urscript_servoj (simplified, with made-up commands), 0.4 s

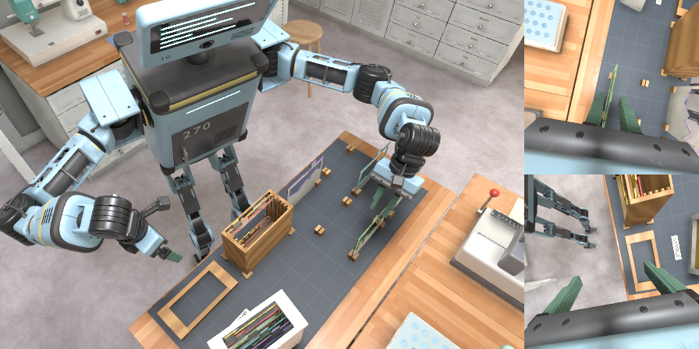R joints 85 64 -43 114 -73 106 -53, 398 -299 195, -9 32 -94, 97 26 -1, 110. L joints 109 36 -74 69 -82 88 -42, 618 214 191, 10 -35 -93, -97 -24 -1, 25. Torso joints 463. Base. Camera 897 -333 1004, -52 34 -78, 55 83 0
right: servoj([1.4793, 1.1089, -0.7522, 1.9825, -1.2679, 1.8520, -0.9206])
right: rq_move(0)
left: servoj([1.9056, 0.6255, -1.2961, 1.2093, -1.4258, 1.5385, -0.7314])
left: rq_move(196)
set_torso([0.463])
set_base([0.000, 0.000, 0.0000])

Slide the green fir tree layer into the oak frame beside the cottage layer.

left: servoj([1.8927, 0.6269, -1.3006, 1.2148, -1.4350, 1.5240, -0.7315])
